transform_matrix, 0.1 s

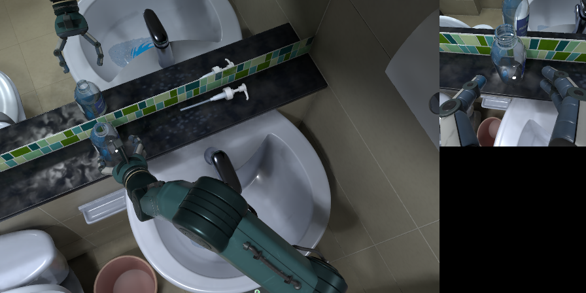R 568 -310 992, 66 -48 -58, -60 -80 -1, 70, tips 0 -42 122, 10 43 123, -10 43 123. Camera 263 -39 1947, 8 -36 -93, -94 -34 5
matrix: 0.463 -0.596 0.655 0.568 -0.350 -0.803 -0.483 -0.310 0.814 -0.005 -0.581 0.992; gripper: 0.070; thumb: 0.000 -0.042 0.122; index: 0.010 0.043 0.123; middle: -0.010 0.043 0.123

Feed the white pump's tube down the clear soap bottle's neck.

matrix: 0.429 -0.664 0.613 0.547 -0.418 -0.747 -0.517 -0.334 0.801 -0.034 -0.598 0.984; gripper: 0.053; thumb: 0.000 -0.034 0.122; index: 0.010 0.031 0.123; middle: -0.010 0.031 0.123
